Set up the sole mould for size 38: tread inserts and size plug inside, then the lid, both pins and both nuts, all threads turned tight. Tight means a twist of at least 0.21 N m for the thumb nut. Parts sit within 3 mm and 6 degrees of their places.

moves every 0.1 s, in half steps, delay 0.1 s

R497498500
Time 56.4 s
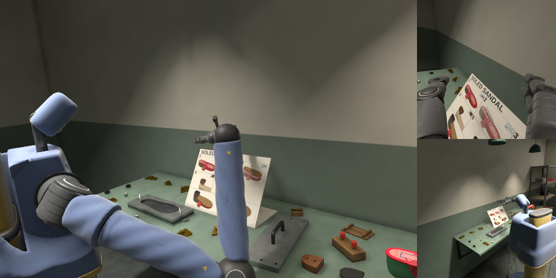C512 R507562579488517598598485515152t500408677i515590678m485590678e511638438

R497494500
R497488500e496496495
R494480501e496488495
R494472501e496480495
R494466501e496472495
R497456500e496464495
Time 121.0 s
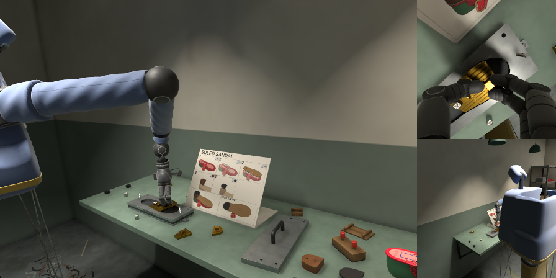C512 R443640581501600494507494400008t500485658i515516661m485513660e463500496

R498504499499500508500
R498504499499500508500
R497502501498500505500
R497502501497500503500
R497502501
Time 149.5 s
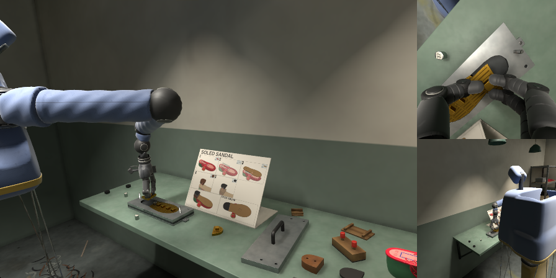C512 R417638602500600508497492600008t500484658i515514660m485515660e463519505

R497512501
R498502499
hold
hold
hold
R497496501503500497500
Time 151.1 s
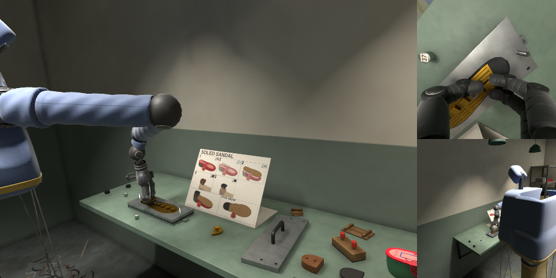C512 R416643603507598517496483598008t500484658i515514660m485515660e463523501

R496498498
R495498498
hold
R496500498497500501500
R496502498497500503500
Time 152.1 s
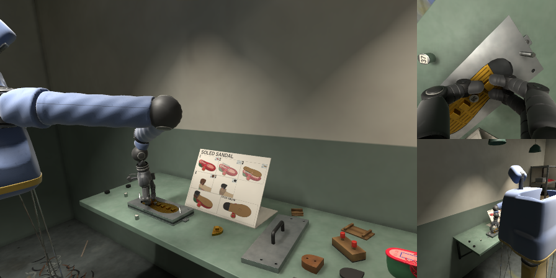C512 R416646602502599512497488599008t500484658i515514660m485515660e463524503

R500502500494500504500
Re500496504
Rt500513494m500484490
R498496499
hold
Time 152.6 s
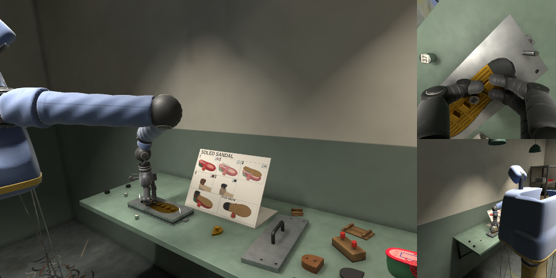C512 R417647602499600509497491600008t500484658i515514660m485515660e463523505

R498498499t500510496i500488492m500488493
Rt500503499i500496498m500496498
Rt500499500i500501500m500501500
R497496501t500498500i500502500m500502500
Rt500496500i500504500m500504500
Rt500495500i500505500m500505500
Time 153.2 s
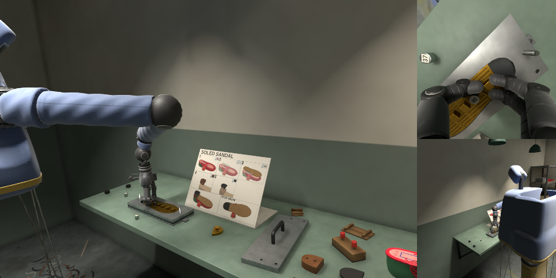C512 R417647602499600509497491600011t500482658i515515661m485516661e463523505

Rt500491501i500510500m500508500
Ri500508500
Rt500493502
R496498498
R496494498t500496501
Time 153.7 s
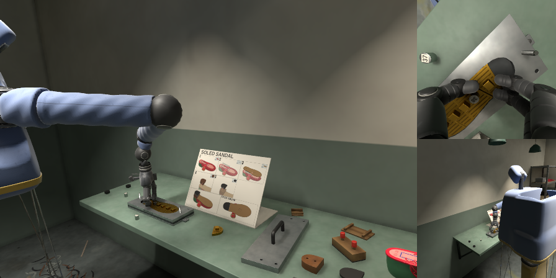C512 R417646602499600509497491600028t500474658i515525661m485524661e463523505

R498476499
R502454496t500499500
R517436481503504497500t500502500
R538430464506508492500t500503500e502456428
R563438443510514487500e496462393
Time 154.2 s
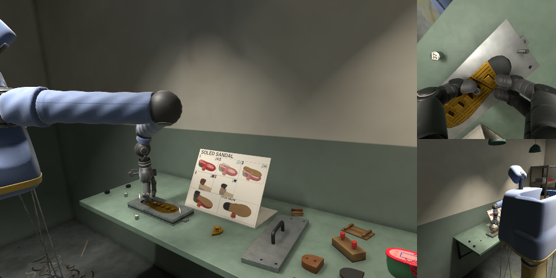C512 R420637600501599510499490599031t500472659i515525661m485525661e463517497

R579454426513520482500e488474370
R588470417514524480500e481490358
R591480416511526481500e474496368
R592488418507528485500e473498380
R592494419504530491500e466498395
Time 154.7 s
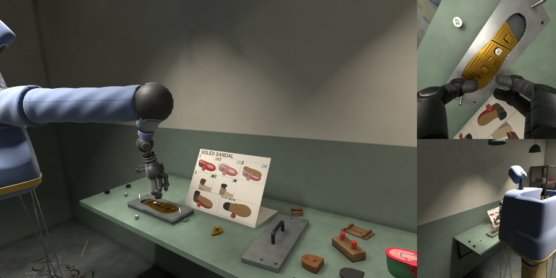C512 R442628580519596519516478596029t500474659i515525661m485525661e458512464

R592500419500532496500e471498408
R594504418497532501500e472502417
R594506418495530506500e473500433
R595510416492528512500e478496446
R596512418489528519500
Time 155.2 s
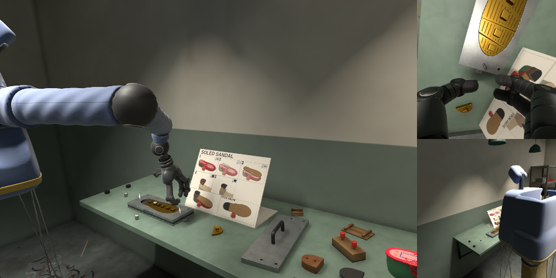C512 R467629559522597512542480589029t500474659i515525661m485525661e451511445

R594514422489526524500
R589516428491522525500
R581520431493518521500e504502506
R569522439493512515500
R558522449496508509500
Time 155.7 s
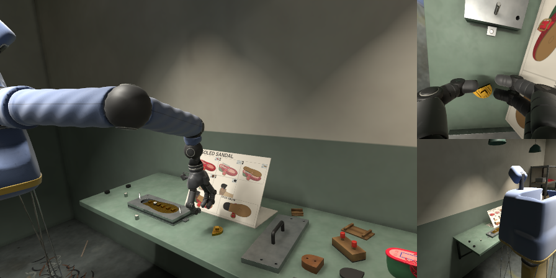C512 R491635539502600502561497579029t500474659i515525661m485525661e450512443

R541528462
R529532474498502499500
R514532484
R502526495
R497514501
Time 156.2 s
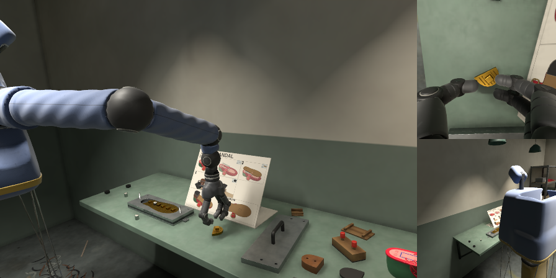C512 R500643531499600500563501578029t500474659i515525661m485525661e451515444

hold
hold
hold
hold
R497504501
R499514502
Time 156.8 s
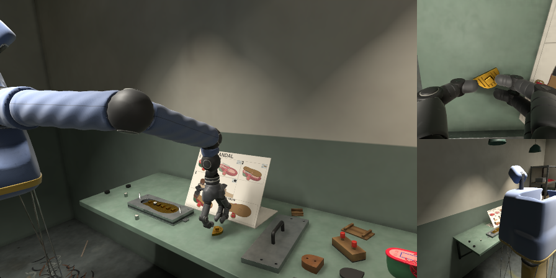C512 R500645531500600500563500578029t500474659i515525661m485525661e451515444

R500522500
R498524499
R497520501
R497512501
R497504501
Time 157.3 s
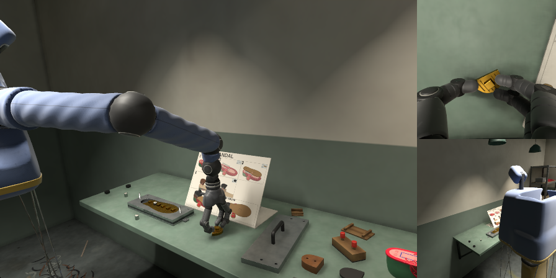C512 R500651531500600500563500578029t500474659i515525661m485525661e452518446

hold
hold
Rt500505500i500495500m500495500
hold
Ri500495500m500495500
Rt500503500i500495500m500495500
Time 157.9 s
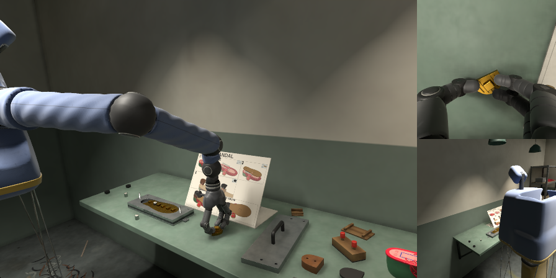C512 R500651531500600500563500578021t500478659i515521660m485521660e451518446

Rt500503500i500495500m500495500
Rt500503500i500495500m500495500
Rt500504500i500495500m500495500
Rt500504500i500495500m500495500
Rt500499500i500500499m500495500
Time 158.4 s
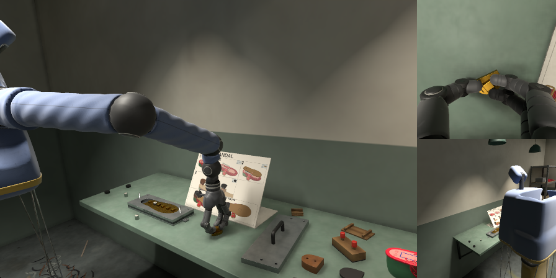C512 R500651531500600500563500578011t500481659i515515661m485514660e451518446

Rt500502498i500497498m500498499
Rt500509494i500492496m500493496
Rt500514492i500489495m500491494
R497492501t500513493
R496486498t500513493i500488494m500490494e500492500
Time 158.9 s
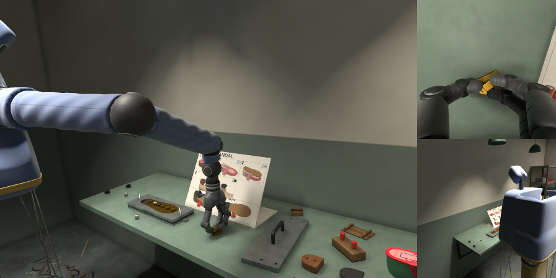C512 R500651531500600500563500578008t500482658i515515660m485512660e451518446

R496478498t500512494i500488494
R499468502
R497466501t500514492i500486492m500488492
R497468501t500512494i500487493m500489494
R497476501t500513492i500486492m500488492
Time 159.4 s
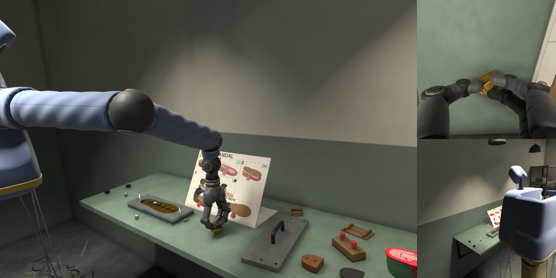C512 R500646531500600500563500578008t500483658i515515661m485512660e451515444

R497486501t500515491i500484491m500486491
Rt500516491
hold
Ri500484490
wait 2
R493476515500498500500
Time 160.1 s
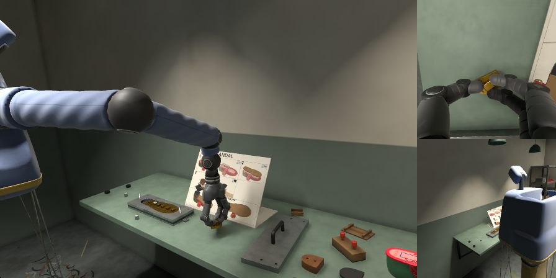C512 R500644531500600500563500578008t500484658i515515661m485512660e451515444

R486458531500494500500
R474450558500480500500
R462456575500464500500e521484547
R452464588499454502500e524484559
R446472585501448503500e521488556
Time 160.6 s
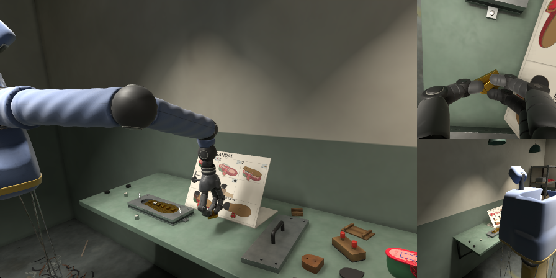C512 R494635544500600500548500588008t500484658i515515661m485512660e454511452

R443480577501446503500e521496551
R446478570501446503500e517494549
R445482563501446503500e516498547
R444484560501446503500e514496546
R445486559503446503500e513490545
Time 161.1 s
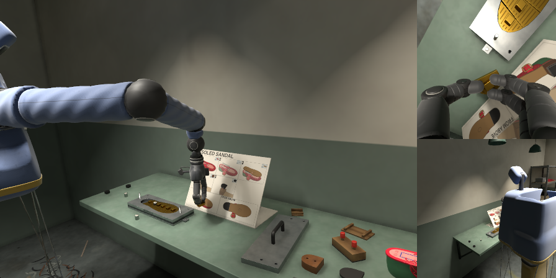C512 R480631563498600500501500600008t500484658i515515661m485512660e458509465

R446492557503446503500
R447490555504446502500t500515492i500483489m500485490
R444492551502448501500
R443490549502448501500
R443492549503446503500
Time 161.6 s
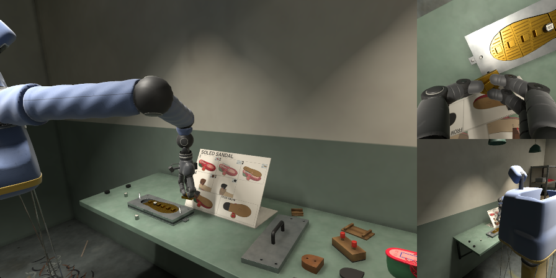C512 R467629577496600500454498589008t500484658i515515661m485512660e461508477

R441494548503446503500e508494545
R439494547504446502500e508492550
R437494548504446502500e504494550
R435496547503446503500
R431500546503446503500
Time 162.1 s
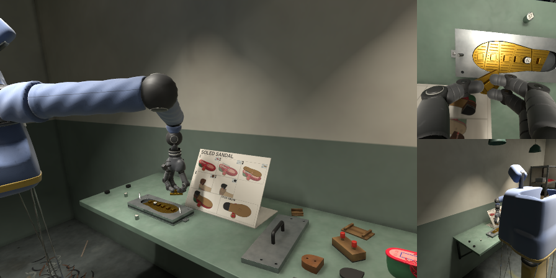C512 R451629589495600500418496556008t500484658i515515661m485512660e463506490

R430494548504448502500
R422502546504448502500e502500558
R417504548504448502500e502500564
R409506547504448502500e500504568
R407508546504452502500
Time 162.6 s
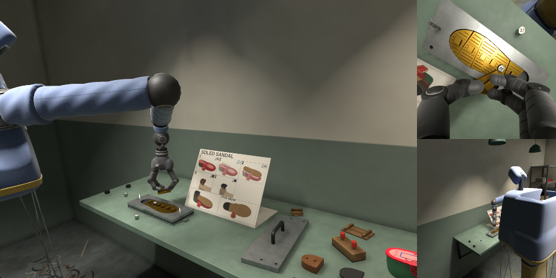C512 R432630602493600500401493512008t500484658i515515661m485512660e464505507

R408516538503464503500
R419518529503478503500
R437522518502490501500
R452528509
R474526504e498522514
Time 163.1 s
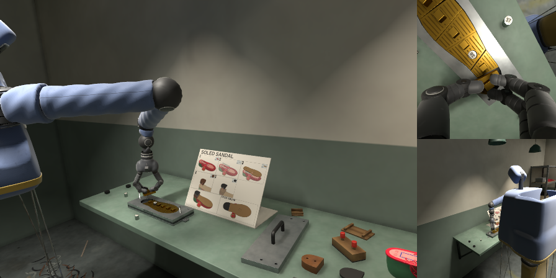C512 R412636609492600500401492488008t500484658i515515661m485512660e463511520

R488524501t500514493e499514508
hold
R498502499
hold
hold
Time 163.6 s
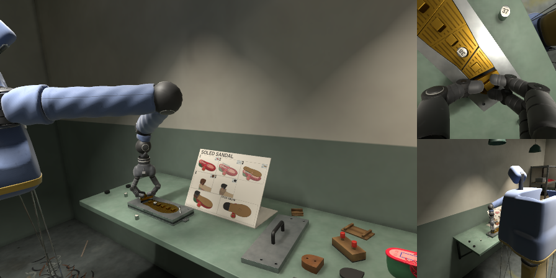C512 R410640610492600500401492488008t500483658i515515661m485512660e462513522

hold
R497498501497498497500
R497500501494498493500
R497500501493500490500
R497500501493500490500
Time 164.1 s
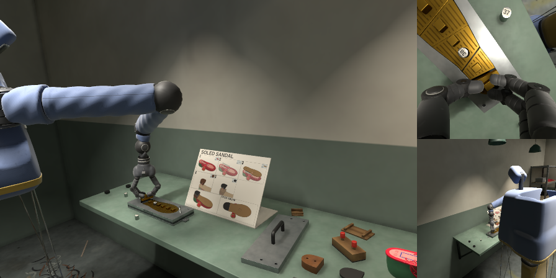C512 R410641610496600497401495488008t500483658i515515661m485512660e462512526

R498500499493500490500
R497502501495500491500
R497502501494500493500
R497504501495500496500i500482488m500484489
R496504500497500497500
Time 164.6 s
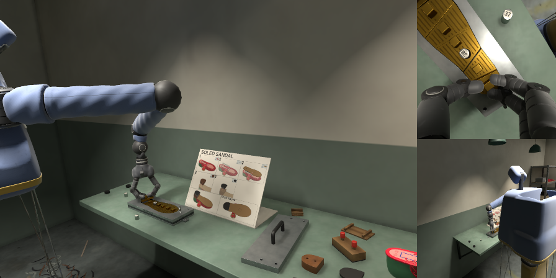C512 R411642610502600492401501488008t500483658i515515661m485512660e460512533

R496504500
hold
R495500502
R494498504
R494498504
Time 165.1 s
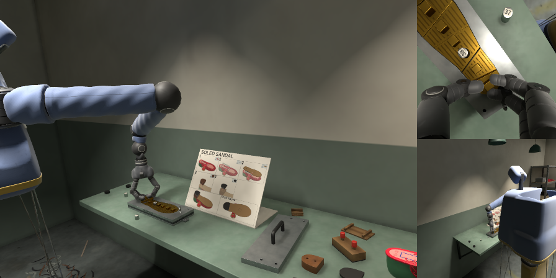C512 R410644610503600492401502488008t500483658i515515661m485512660e460513535

R497498503502500501500
R497502501503500503500
R498504499506500507500
R498506499507500508500
R500506500509500509500
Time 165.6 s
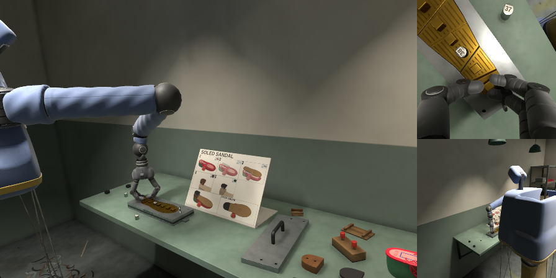C512 R410645610499600495401498488008t500483658i515515661m485512660e461515530

R501506498509500509500
R501504498507500508500t500514494
R499502497506500507500
R498500499
hold
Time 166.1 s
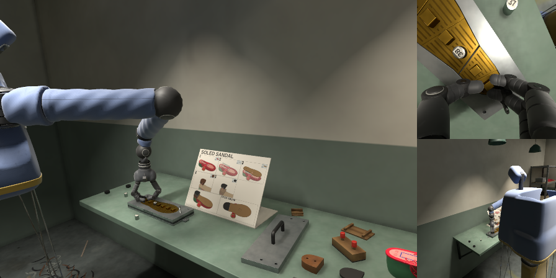C512 R410647610493600501401493487008t500483658i515515661m485512660e462517522

hold
Rt500507497i500490494m500492494
Rt500500501i500499500m500499500
R498498499t500498500i500501500m500502500
Rt500497500i500503500m500503500
Rt500496500i500504500m500504500
Rt500491501i500508499m500511499
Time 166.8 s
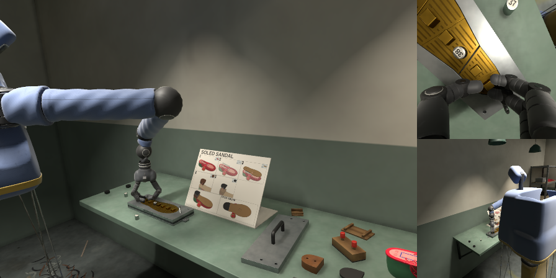C512 R411647610493600501401493488012t500481658i515517661m485514661e462517522

Rt500489502i500508499m500512499
R497498501t500489502m500508499
Rt500491502m500503500
Rt500495501i500499500m500499500
R498484499t500493501i500502500m500502500
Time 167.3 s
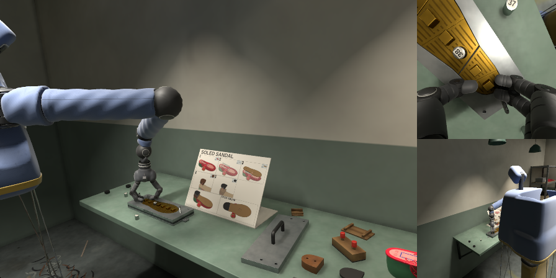C512 R410646610493600501401493488031t500471658i515525660m485525660e462517522

R501462498
R517442488503500499500t500499500
R537434471505502494500t500505499
R562438449513506486500t500506499e508456400
R580448435519510478500e503466367
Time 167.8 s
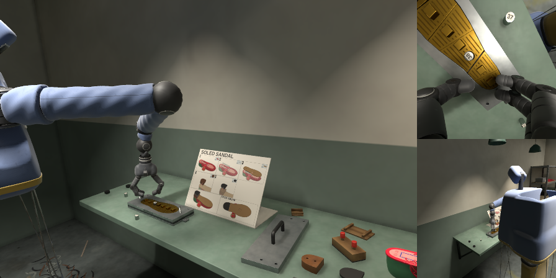C512 R416635606496600504401496488036t500469659i515527660m485527660e464509509

R592458427525512469500t500502500
R595468425525514463500e489498348
R597472425525516459500e483504354
R595478425524518456500e476512360
R595484425522518457500e467522364
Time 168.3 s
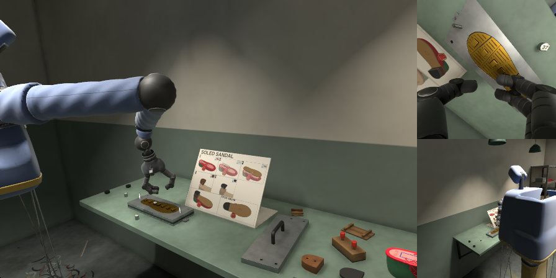C512 R442626587526593524404527503033t500472658i515527660m485527660e460507471

R597484425518520460500e462524375
R599486426512520468500e461520386
R601486427507520479500e459512396
R603486428503520488500e460504409
R603488428501520494500
